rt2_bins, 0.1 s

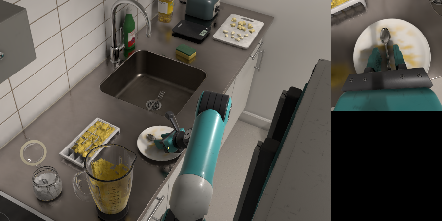R 518 -551 33, 77 -16 -62, -21 -98 0, 32. Camera 65 390 1148, 32 -67 -67, -88 -47 5

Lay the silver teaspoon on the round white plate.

0 126 128 141 128 131 128 145
